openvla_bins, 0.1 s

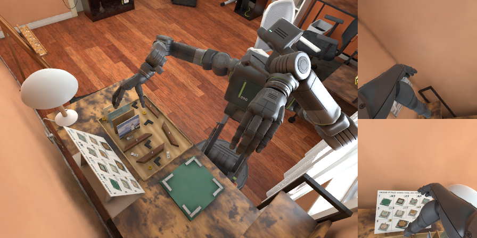R -207 -57 916, -12 93 35, -90 4 -43, 96, tips 15 -12 123, 21 106 124, 4 106 125, -13 107 122, -28 104 102. L 147 48 520, -39 85 34, 40 -17 90, 96, tips 15 12 123, 21 -106 124, 4 -106 125, -13 -107 122, -28 -104 102. Base. Camera 1145, 8 -59 -81

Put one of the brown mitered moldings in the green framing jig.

126 131 139 139 133 130 255 128 128 128 128 128 128 128 128 128 128 128 128 128 128 128 128 128 128 128 128 128 255 128 128 128 128 128 128 128 128 128 128 128 128 128 128 128 128 128 128
